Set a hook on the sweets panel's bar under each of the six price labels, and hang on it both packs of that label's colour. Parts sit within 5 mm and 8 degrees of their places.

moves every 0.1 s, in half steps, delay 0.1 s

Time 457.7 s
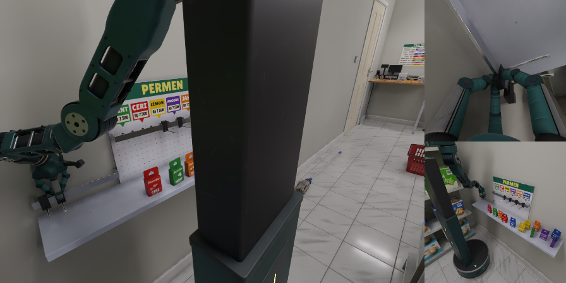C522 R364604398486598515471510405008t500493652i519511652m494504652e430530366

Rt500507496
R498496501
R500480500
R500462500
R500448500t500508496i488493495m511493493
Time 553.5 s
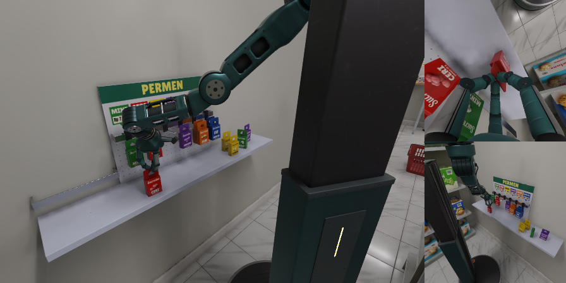C522 R439597426489598513467509406003t500493653i511506653m492505653e502520405

Rt500505497i492495496m505497496
Rt500506497m506497496
hold
R500496500
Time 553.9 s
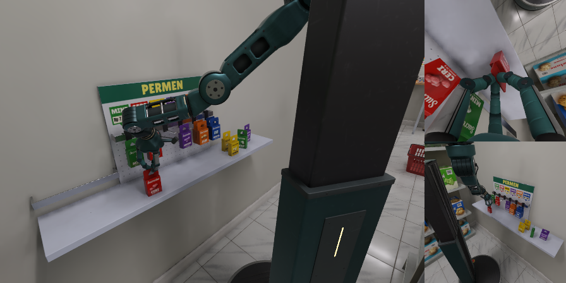C522 R439597426489598513467509406002t500493653i510506653m493504652e502520405

R500482500
R504462501499498502500
R512438501497494500500
R521420506496492499500
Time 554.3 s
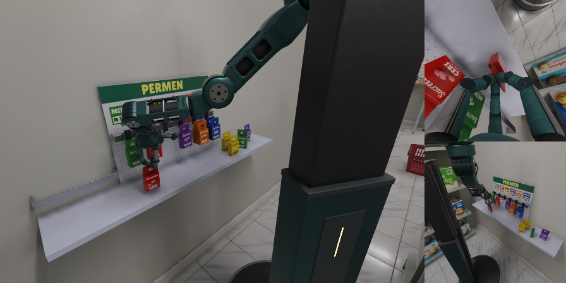C522 R440590426488599512469508405001t500493653i510506653m493504652e507525406

R527406520492492497500
R534406538490494493500
R532424554491498488500
R525450559494502488500
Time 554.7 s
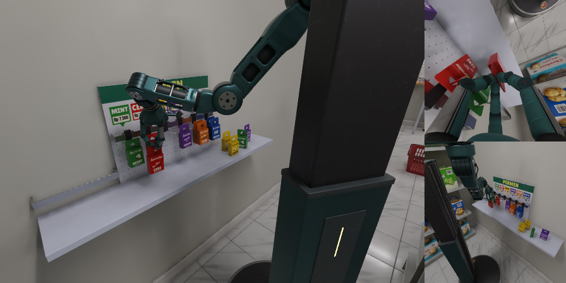C522 R447570434493600505473503404001t500493653i510506653m493504652e511528410

R512474554496502492500
R501490541496502495500
R499498522
R499498504501500498500
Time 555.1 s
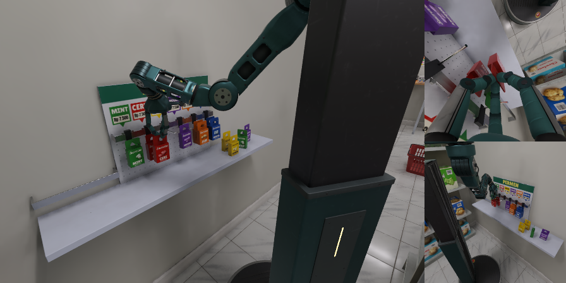C522 R448568441496600503472502404001t500493653i510506653m493504652e509526415

hold
R500500500
R499500502
R494500508500498500500
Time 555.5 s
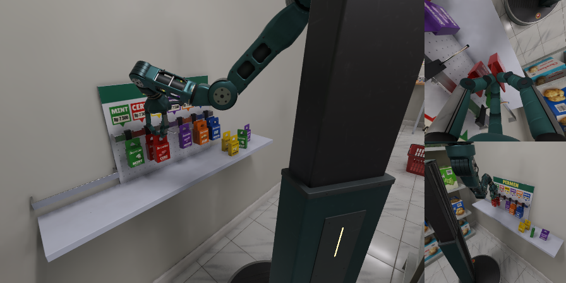C522 R448568441497600504472503404001t500493653i510506653m493504652e509526415

R486498515499494502500
R484500518497496500500
R484504518498498499500
R482506517498498499500
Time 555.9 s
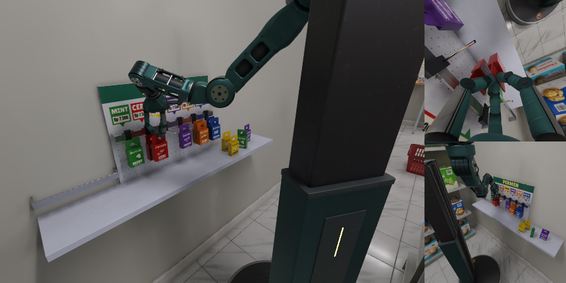C522 R444568445497600503475502403001t500493653i510506653m493504652e506524417

R484506515498500499500
R486506515498500499500
R489504514498500499500
R493502510
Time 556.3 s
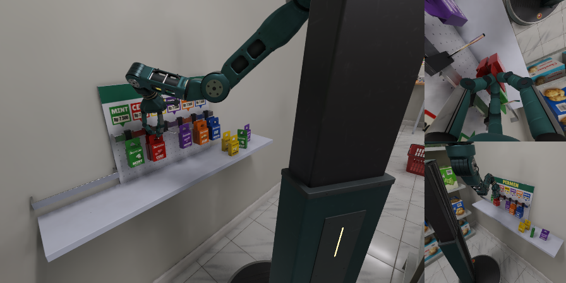C522 R441569448498600501475501403001t500493653i510506653m493504652e503520419

hold
hold
R501500498
hold
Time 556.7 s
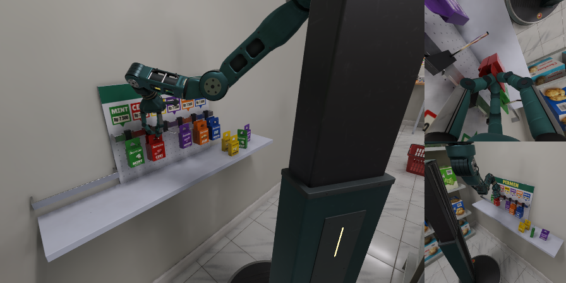C522 R441570448498600501475501403001t500493653i510506653m493504652e503520419

hold
Rt500503499i497498499m503498499
Rt500499500i499500500m501500500
Ri501500500m499500500
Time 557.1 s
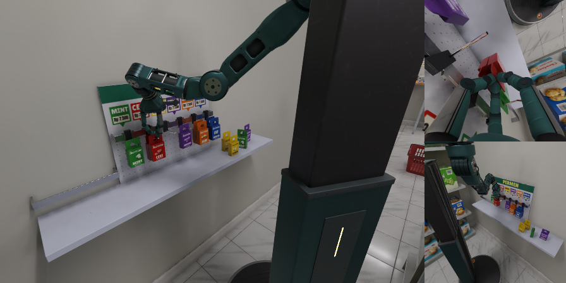C522 R441570448498600501475501403003t500493653i511506654m492504653e503520419

Rt500498500i501501500m498501500
Rt500498499i502501499
Rt500497499i502501499m497502499
Rt500491499i506504499m493504499
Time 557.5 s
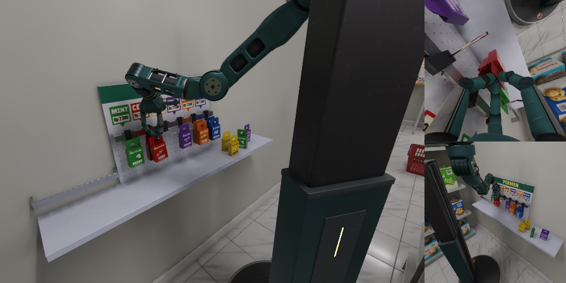C522 R441570448498600501475501403007t500490652i512507653m491505653e503520419

Rt500489500i508505500m491505500
Ri505503500
hold
hold
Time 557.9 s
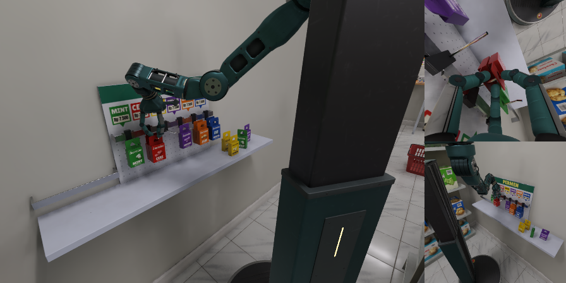C522 R441570448498600501475501403025t500479652i519511653m482510653e503520419

hold
R501492498
R502476497
R511470496
R523472492500498500500
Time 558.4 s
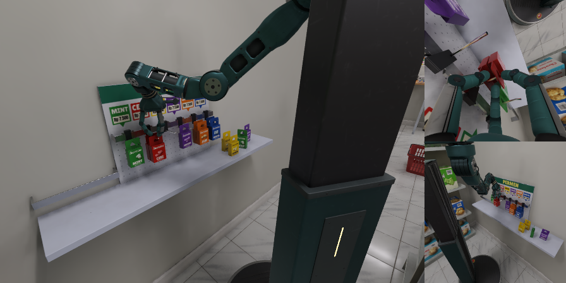C522 R442566448498600501475501403026t500479652i519511653m482511653e503520419

R545484494502496501500
R570492497503494502500
R594504508503494502500
R610512520500492503500
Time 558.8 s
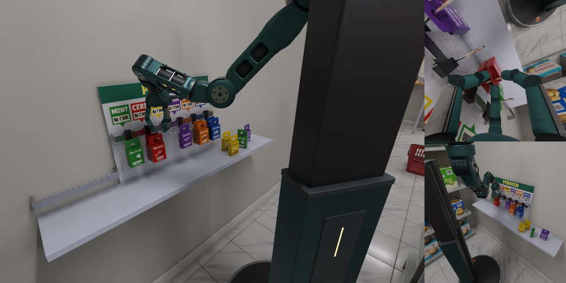C522 R453563447496600503479502402026t500479652i519511653m482511653e515531418

R619518532
R618520539498498499500
R615520547496502495500
R610520553496504492500
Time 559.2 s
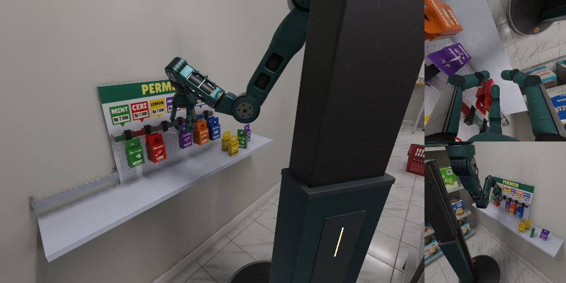C522 R481568455496600501481500402026t500479652i519511653m482511653e535541419

R604522561496506492500
R600526570496506495500
R593528576498506496500
R586530582498506496500
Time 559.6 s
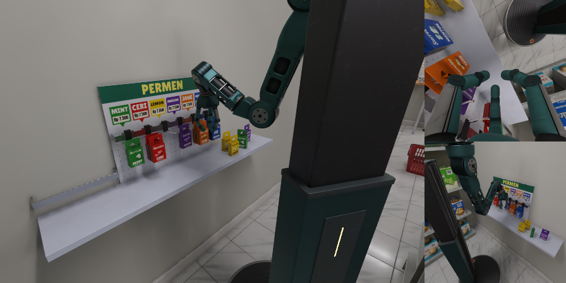C522 R500572467499600498477498403026t500479652i519511653m482511653e547545421

R579534587500506497500
R572538594
R565540597503504500500
R558542602
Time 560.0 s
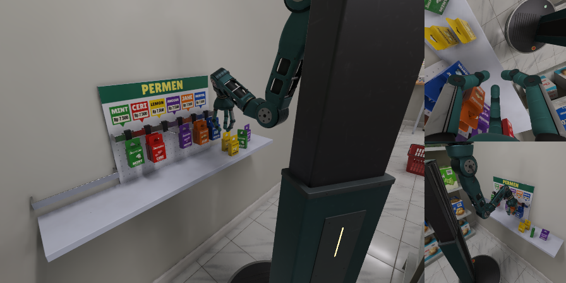C522 R517580487500600497474497403026t500479652i519511653m482511653e552545425

R546542598506504499500
R536540588
R527536568504502501500
R516530545
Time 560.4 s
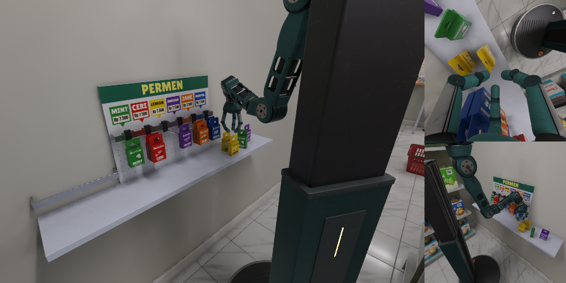C522 R527589507500600499472499404026t500479652i519511653m482511653e552543433

R508522523
hold
hold
R500500500
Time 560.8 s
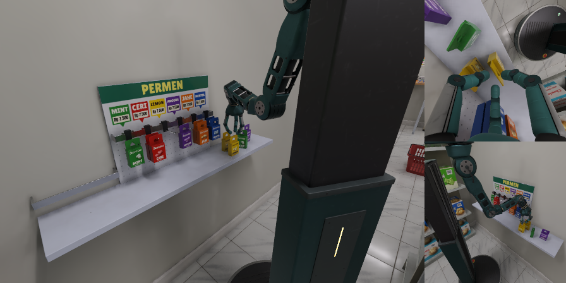C522 R528592510500600500471500404026t500479652i519511653m482511653e552542435

hold
R499508502500502500500t500505500i495497500m505497500
R497520500
R496524502501502498500i495497500m505497500
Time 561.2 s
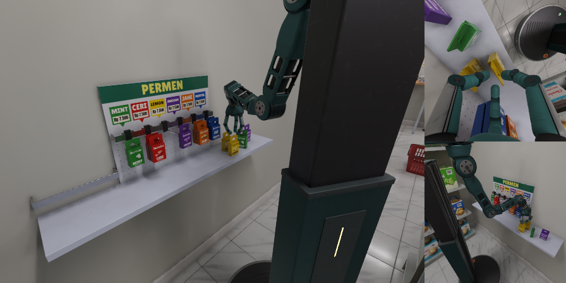C522 R528594511500600500471500404019t500483652i516509653m485509653e552542435

R499520502t500505500i495497499m505497499
R500510500i495497499m505497499
R500504500t500505500i495497500m505497500
Rt500505500i496498500m504498500
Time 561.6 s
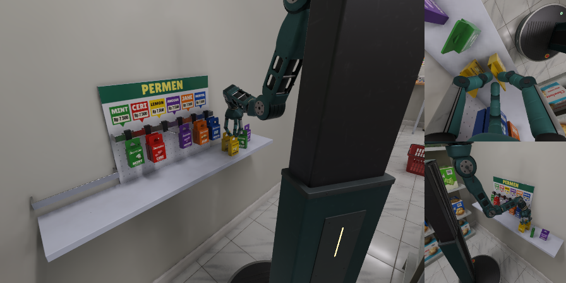C522 R528597511501600500470500405009t500487652i511506652m489506652e552542435

R500500500t500505500i498499500m504498500
Rt500505500i501500500m500500499
Rt500506500
Rt500503498i494497497m504497497
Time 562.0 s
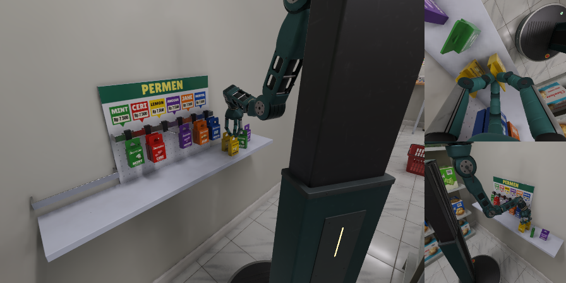C522 R528597511500600500470500405004t500492653i511507653m491505652e552542435

Rt500503497i491495496m507496497
hold
Rt500504498
hold
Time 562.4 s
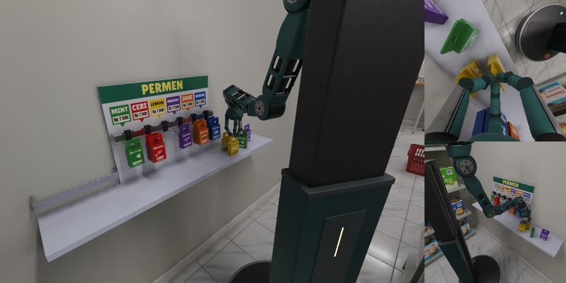C522 R528597511500600500470500405002t500492652i510506653m493504652e552542435

hold
R498478499
R498456493
R489434474502500501500
R480422450
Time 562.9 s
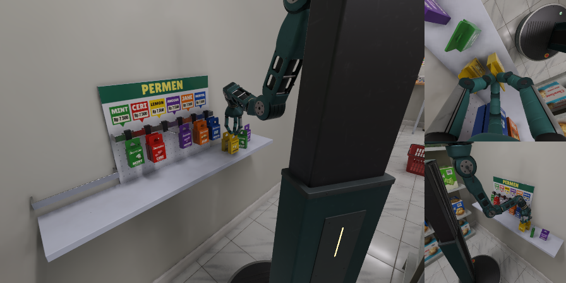C522 R527589508500600501470501405002t500492652i510506653m493504652e552543433

R464424425502498501500
R448436406
R434448398500498503500
R425460401
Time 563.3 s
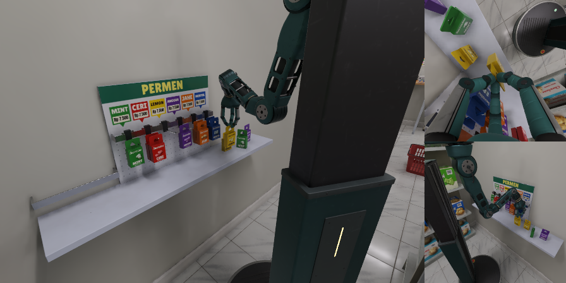C522 R519576493499600503471502404002t500492652i510506653m493504652e551545426

R417470405
R410474410499500502500
R402480414500498503500
R396484419
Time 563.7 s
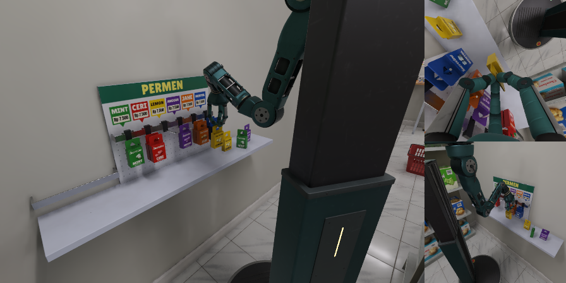C522 R501569473497600504471503404002t500492652i510506653m493504652e544544422

R387488427
R384492438499500502500
R391496452
R404498468
